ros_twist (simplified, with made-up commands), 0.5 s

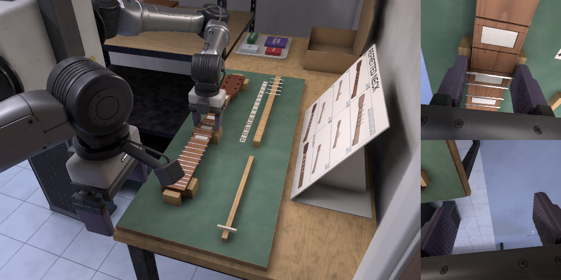R 380 -300 274, 0 0 -100, 0 -100 0, 94. L 364 185 77, 0 0 -100, 100 -2 0, 54. Base. Camera 606 -572 638, -23 75 -62, 96 29 -1

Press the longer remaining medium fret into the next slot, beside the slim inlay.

right_twist: {linear: {x: 0.000, y: 0.000, z: 0.000}, angular: {x: 0.00, y: 0.00, z: 0.00}}
right_gripper: {position: 0.094}
left_twist: {linear: {x: 0.000, y: 0.001, z: -0.014}, angular: {x: 0.00, y: 0.00, z: 0.00}}
left_gripper: {position: 0.043}
cmd_vel: {linear: {x: 0.000, y: 0.000}, angular: {z: 0.000}}
